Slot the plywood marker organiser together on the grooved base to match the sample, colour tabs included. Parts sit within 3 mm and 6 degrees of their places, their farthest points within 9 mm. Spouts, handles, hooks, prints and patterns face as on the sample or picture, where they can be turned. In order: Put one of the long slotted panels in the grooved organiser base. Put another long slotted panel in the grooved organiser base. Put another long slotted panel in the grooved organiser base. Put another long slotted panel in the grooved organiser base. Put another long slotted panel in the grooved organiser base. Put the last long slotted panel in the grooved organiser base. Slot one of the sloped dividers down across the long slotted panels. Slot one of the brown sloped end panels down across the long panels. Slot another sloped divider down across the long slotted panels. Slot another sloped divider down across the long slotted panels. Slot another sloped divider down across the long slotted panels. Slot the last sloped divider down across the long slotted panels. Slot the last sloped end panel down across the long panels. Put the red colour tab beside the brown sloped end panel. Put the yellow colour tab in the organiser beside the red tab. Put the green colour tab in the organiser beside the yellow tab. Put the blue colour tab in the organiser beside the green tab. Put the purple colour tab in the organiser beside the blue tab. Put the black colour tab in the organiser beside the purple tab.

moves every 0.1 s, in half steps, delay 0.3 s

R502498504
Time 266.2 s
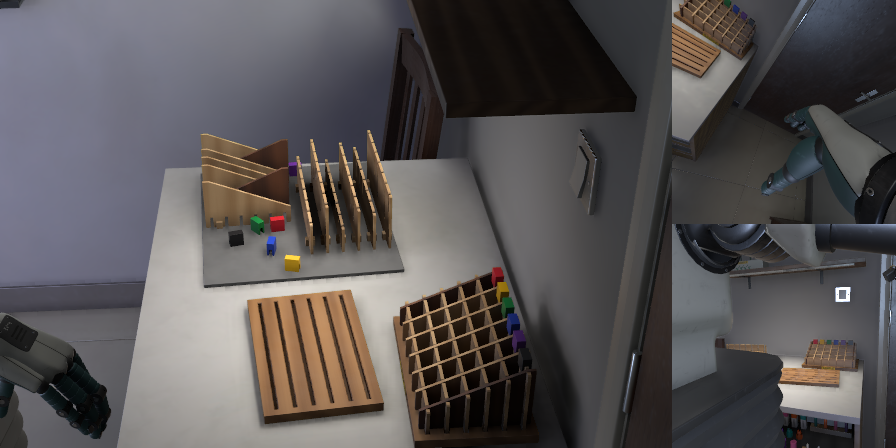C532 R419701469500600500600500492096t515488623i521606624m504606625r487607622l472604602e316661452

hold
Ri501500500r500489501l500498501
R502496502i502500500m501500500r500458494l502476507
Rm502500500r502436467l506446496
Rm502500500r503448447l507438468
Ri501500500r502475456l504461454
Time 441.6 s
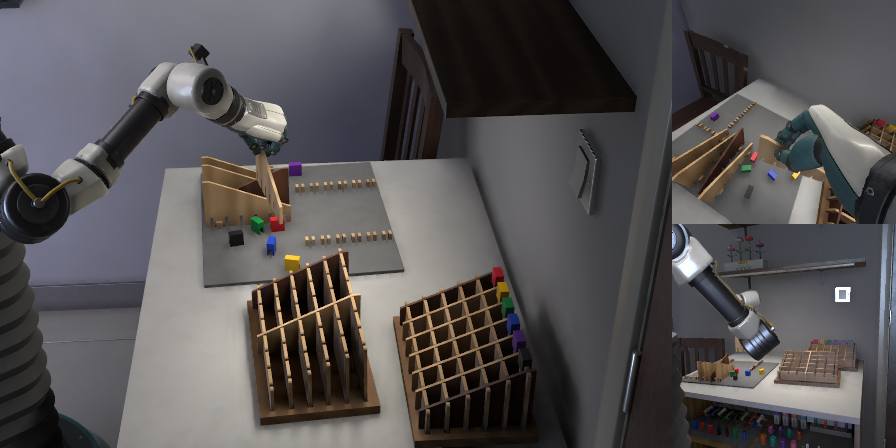C532 R468712647499591540599494515000t515538624i523552626m506553626r490543556l478542551e384697575

R538496414498570500500
R539496416500570500500
R541496416500570500500
R540496414498570500500
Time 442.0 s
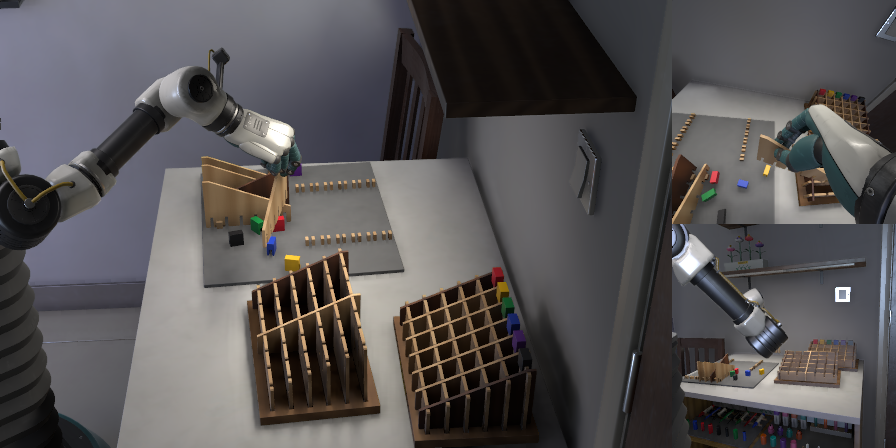C532 R477711628518592536594494467000t515538624i523552626m506553626r490543556l478542551e385696572

R540496414498570502500
R541496416498570502500
R541496418498568500500
R539500420500568500500
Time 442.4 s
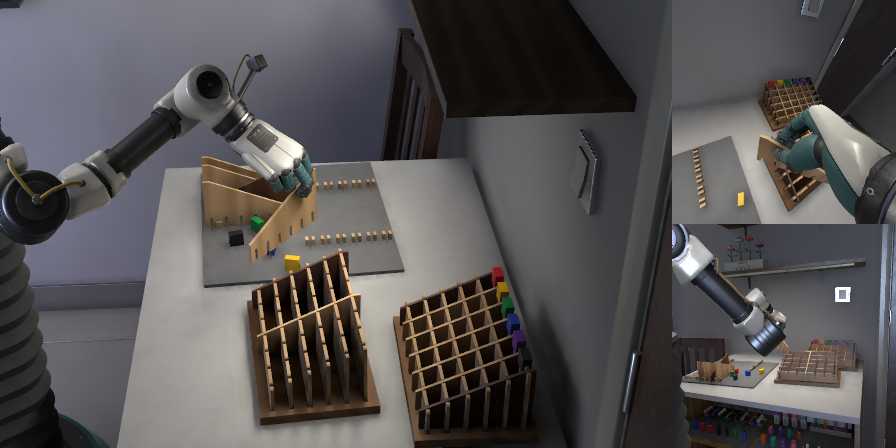C532 R486710610534591523567494426000t515538624i523552626m506553626r490543556l478542551e389695577

R535506426500562502500
R522518451500542502500
R509526478498522502500
R500520494
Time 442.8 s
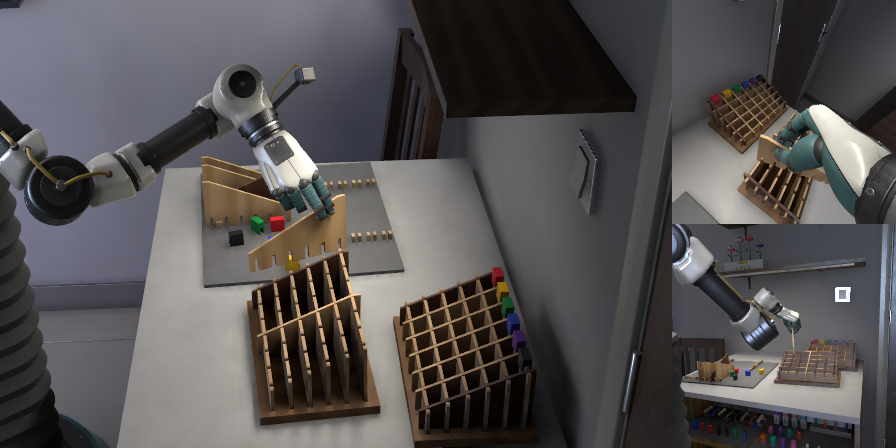C532 R495710591541591505525494403000t515538624i523552626m506553626r490543556l478542551e398692587

R496504500500502500500
hold
hold
hold
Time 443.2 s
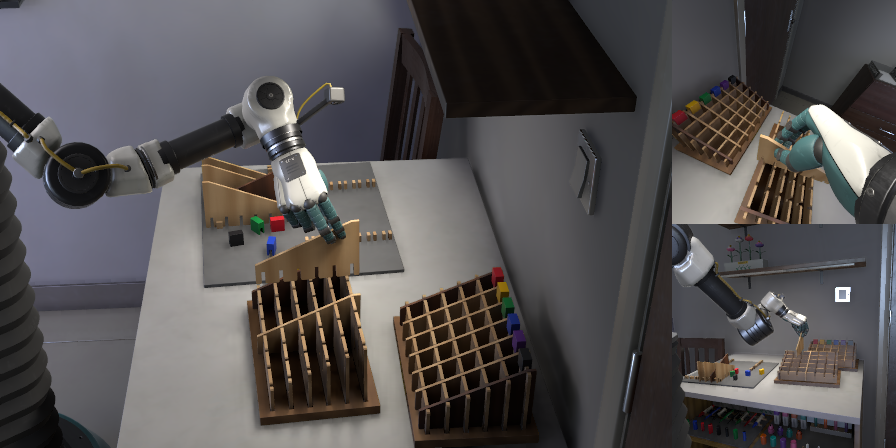C532 R498715586540592498510493401000t515538624i523552626m506553626r490543556l478542551e400691591

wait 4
R494496500
R490498500
hold
hold
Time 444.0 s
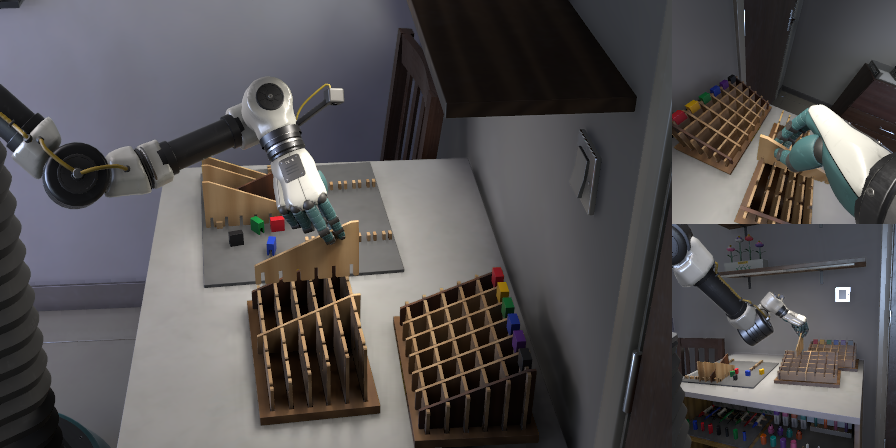C532 R497715586540592498510494401000t515538624i523552626m506553626r490543556l478542551e399692591

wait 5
R496496500
R494500498500502500500
R494504498
R496508500
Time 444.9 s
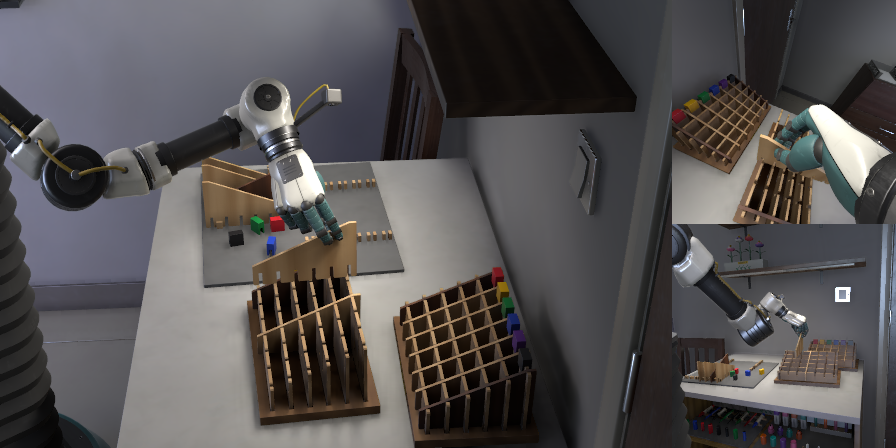C532 R497715586540592498510494401000t515538624i523552626m506553626r490543556l478542551e399692590

R498508502
R498508502
R498508500
R496508500
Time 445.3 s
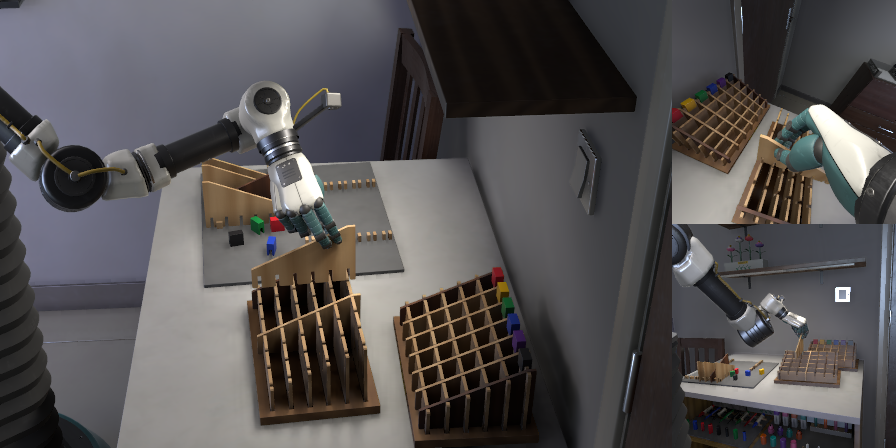C532 R496717586540592498509494401000t515538624i523552626m506553626r490543556l478542551e398692590

R496508500
R498510500
R498510500
R498510502
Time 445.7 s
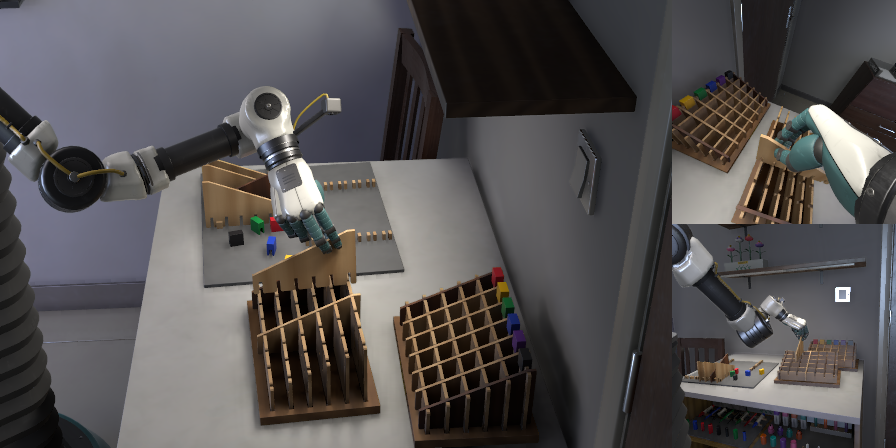C532 R496719586540592498509494401000t515538624i523552626m506553626r490543556l478542551e398693590

R498510502
R498510502
R498510500
R498510500
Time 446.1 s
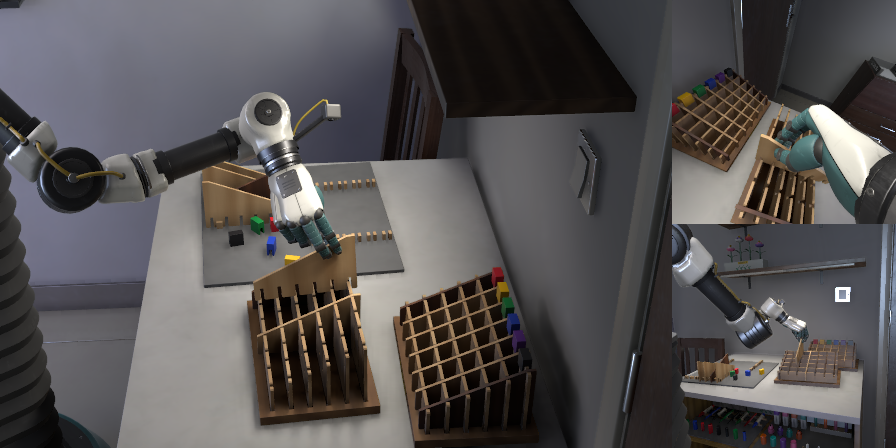C532 R496722586540592498509494401000t515538624i523552626m506553626r490543556l478542551e397694591

R498508500
hold
hold
hold
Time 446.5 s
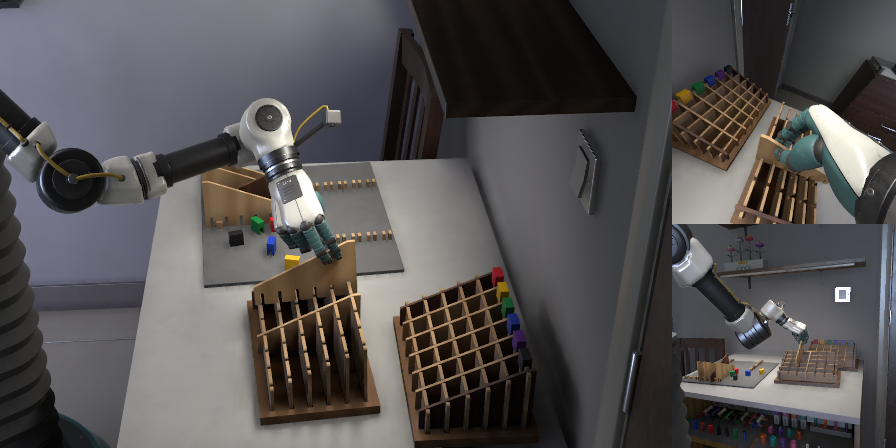C532 R496724586540592498509494401000t515538624i523552626m506553626r490543556l478542551e397694591

R498500500
R498504500
R498508502
R496510502t501518493i499493497m499492496
R498510500
R498510500
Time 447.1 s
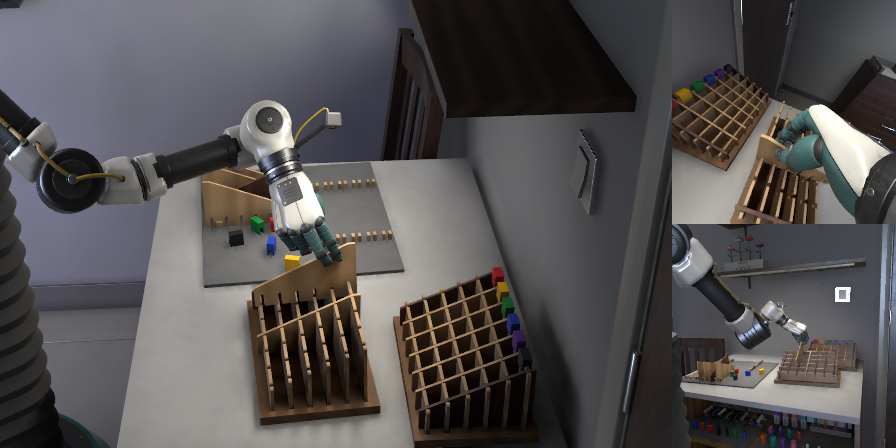C532 R496725586540592498509494401000t515538624i523552626m506553626r490543556l478542551e397694592

R498510500
R496510500
R498510500
R498510500
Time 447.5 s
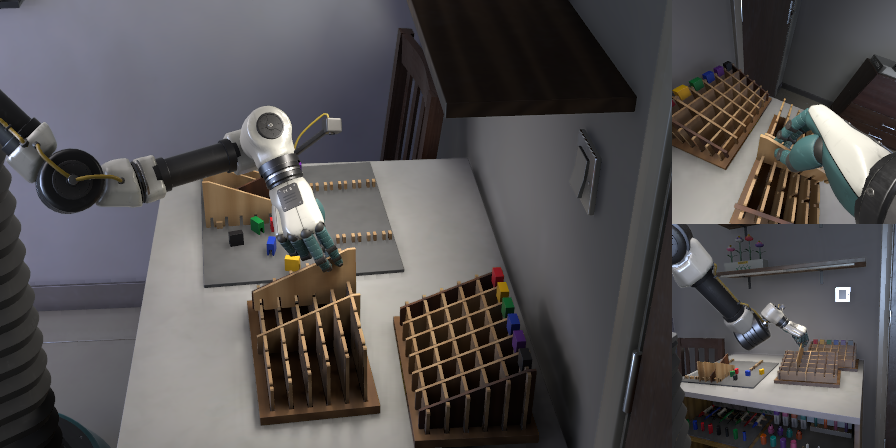C532 R496728586540592498509494401000t514538624i524552625m505553626r490543556l478542551e396695592

R498508500
R498510500
R498510500
R498510500
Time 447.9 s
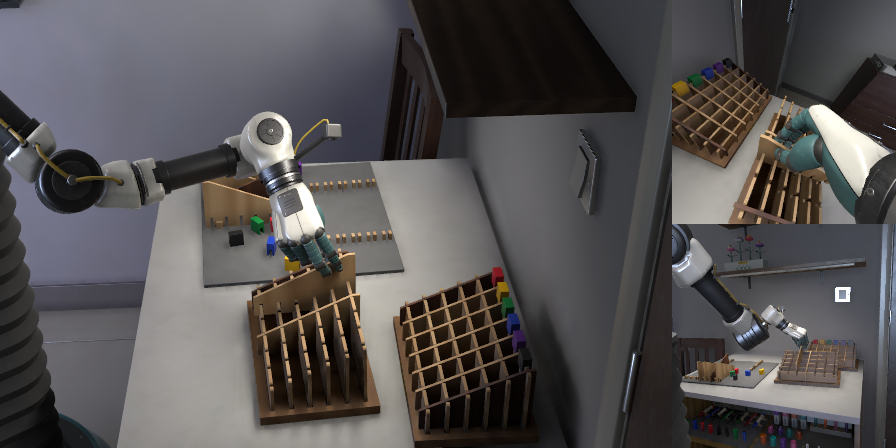C532 R496730586540592498510494401000t514538624i524552625m505553626r490543556l478542551e396695593

R498510500
R498508500
hold
hold
